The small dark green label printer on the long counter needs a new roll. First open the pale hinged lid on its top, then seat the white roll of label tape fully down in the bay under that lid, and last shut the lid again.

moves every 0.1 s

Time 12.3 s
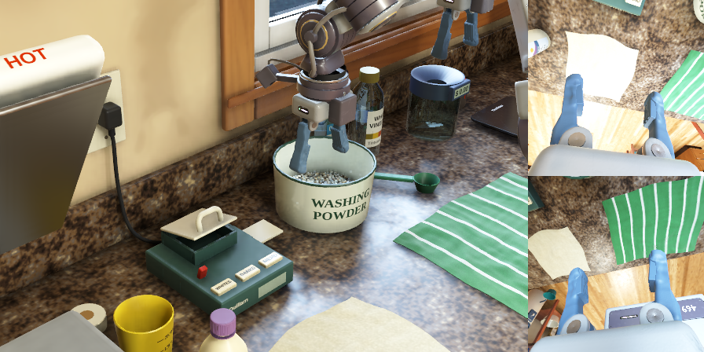C529 R578602537500600500571500570072e639542546 L523624486500600500571500570072e579541488

hold
B500504500
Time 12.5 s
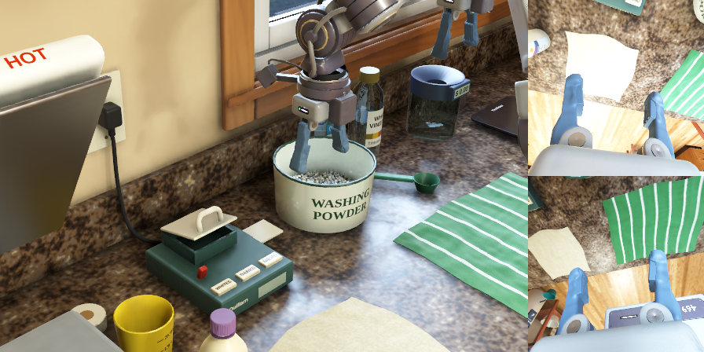C529 R578602537500600500571500570072e639542546 L523624486500600500571500570072e579541488

B502513500
B503527500
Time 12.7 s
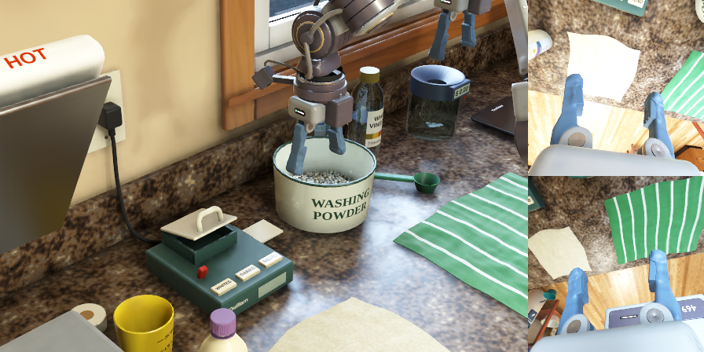C529 R576602536500600500571500570072e638542545 L521624485500600500571500570072e577541487

B505540500
B506552499
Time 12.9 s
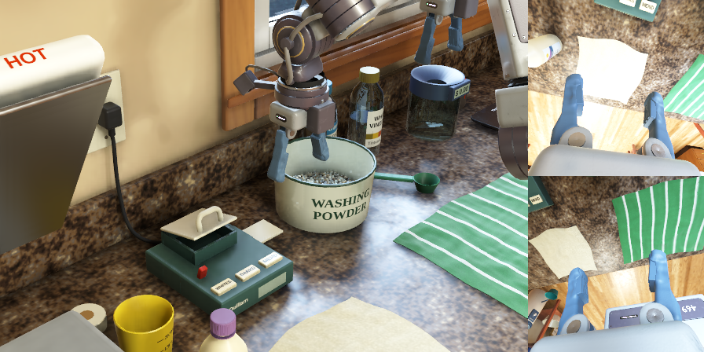C529 R571602532500600500571500570072e632542540 L516624481500600500571500570072e571541483

B508559499
B508564499
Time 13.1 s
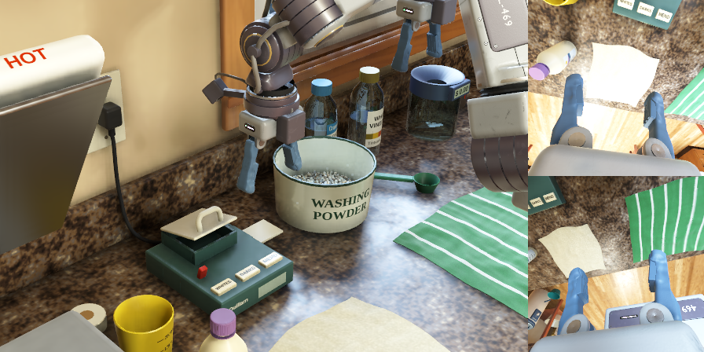C529 R558602522500600500571500570072e622542533 L503624471500600500571500570072e561541475

B508565499
B507564499
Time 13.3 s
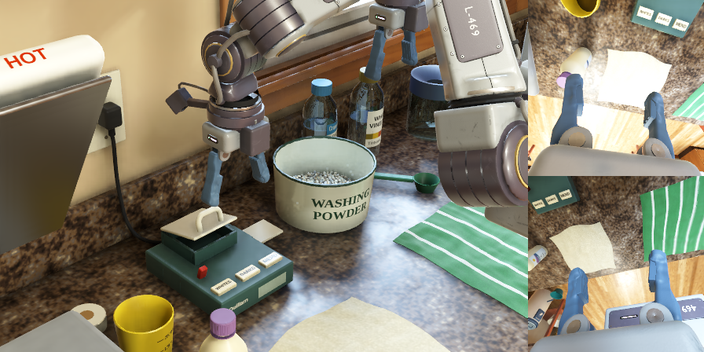C529 R547602514500600500571500570072e611542525 L492624463500600500572500570072e551541467

B507558500
B506550500
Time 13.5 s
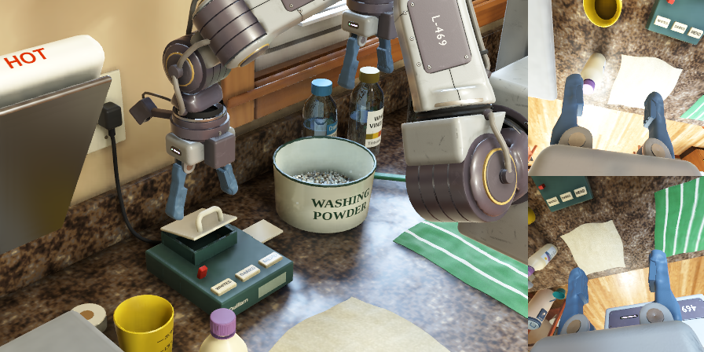C529 R538602507500600500571500570072e601542517 L483624456500600500572500570072e541541459

B505539500
B503527499
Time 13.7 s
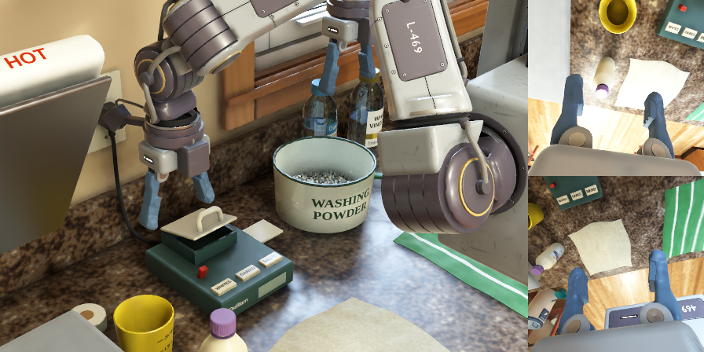C529 R532602502500600500571500570072e594542512 L477624451500600500572500570072e533541454

B501513500
hold
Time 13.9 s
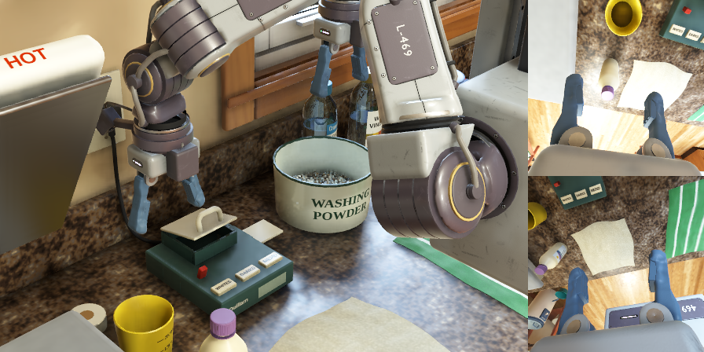C529 R530602501500600500571500570072e591542509 L475624450500600500572500570072e531541452

hold
hold
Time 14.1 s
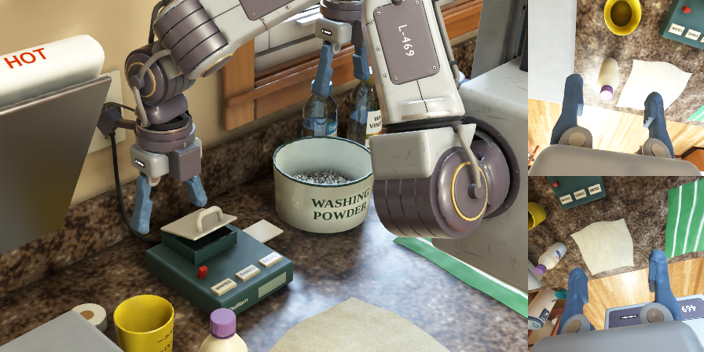C529 R531602501500600500571500570072e592542509 L476624450500600500572500570072e531541452

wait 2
R498504501499500501460 L501502505500503500460
R496509502498500503460 L501505510500507501460
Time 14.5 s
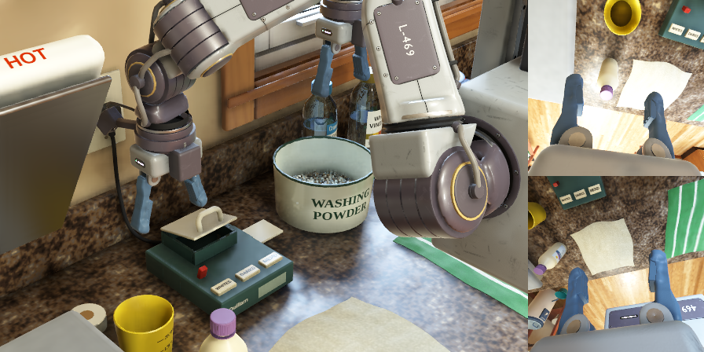C529 R530603501500600500571500570072e592542510 L476624450500600500572500570072e531541452

R494515504497500505460 L502508519500513502460
R492520506496500507460 L503511525500518502460
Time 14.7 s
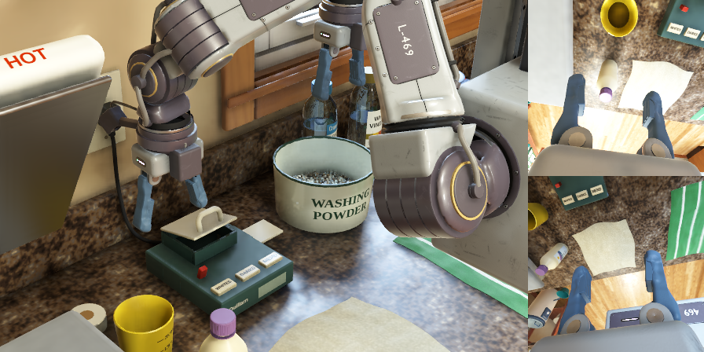C529 R530604501498600499571502570058e591543512 L476625452499600500575500566064e531541453

R489526508495500509460 L503513531500522503462
R487530510494500511460 L504515534500524503500e503508514
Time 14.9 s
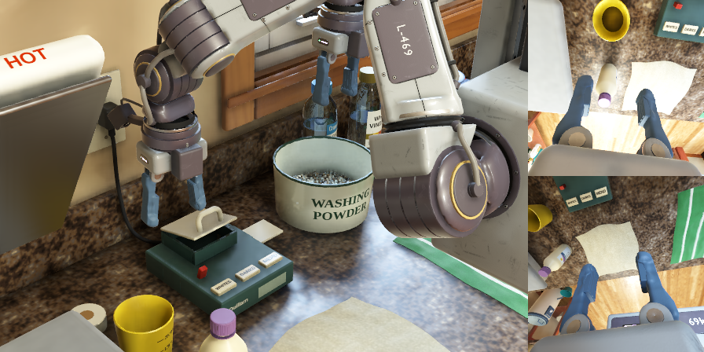C529 R528608502494600496571507570041e591544517 L476627457498600500582501557047e532543456

R485534511493500513460 L504516536500525503500e503506511
R484536511492500514500 L504516537500525503500e501505507
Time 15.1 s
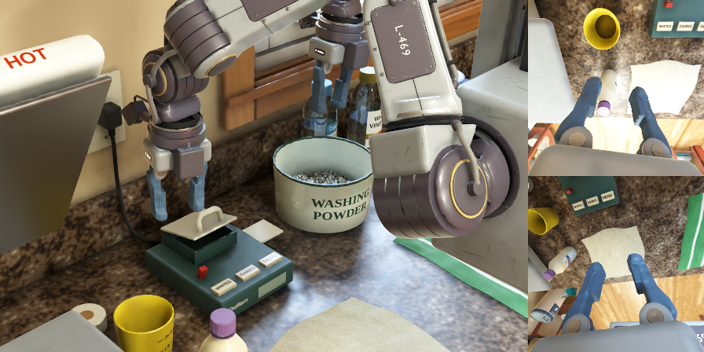C529 R527612504490599494571511570027e591546522 L477628461497600500587503549033e532544458

R484538511492500514500 L504516537500525503500e500504506
R484539511492500514500 L504516537501526503500e498504505
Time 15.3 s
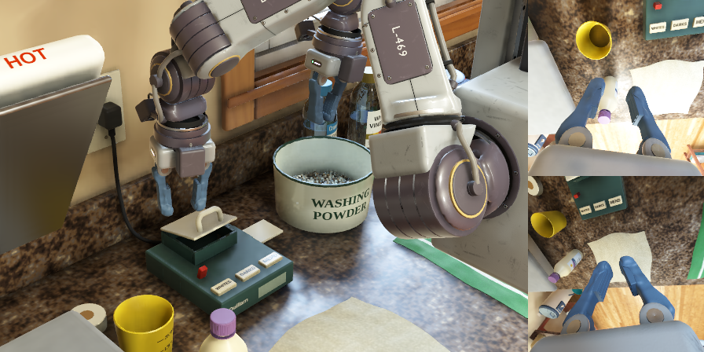C529 R524619506481598489569521569005e591550528 L478632468495600501594504534026e532545459

R484539511492500514500 L504516537501526504500e497504505
R483539512492500514500 L504516537501526504500e496505506
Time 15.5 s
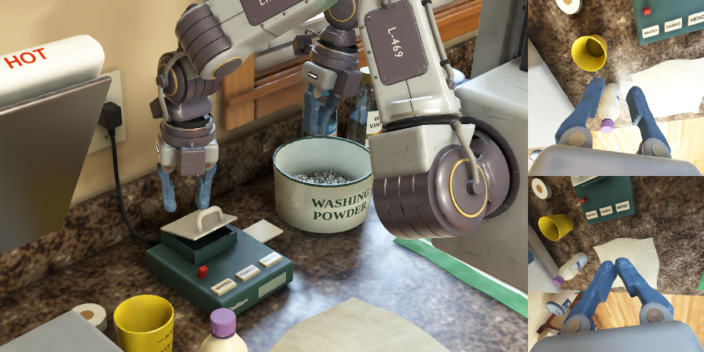C529 R522623507476596486568527568000e590554534 L478633472494600501597505524026e532545460

R483539512492501514500 L504516537501525504500e495506506
R483539512492500514500 L504516537500525503500e494507507
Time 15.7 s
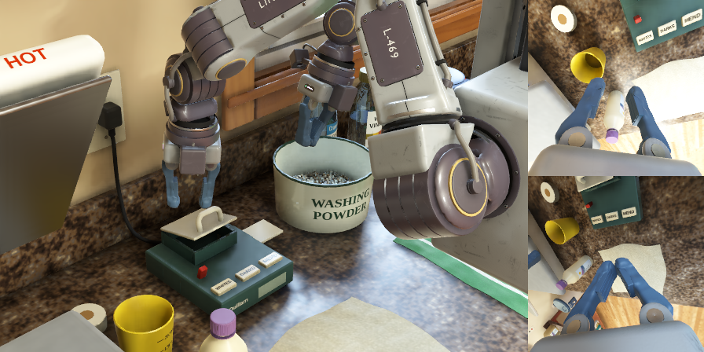C529 R518631509467593481565536567000e590558538 L479636479492600503599508507026e531546461

R484539512492500514500 L505516537500525503500e493508507
R484538512492500514500 L505515537500526503500e492508507
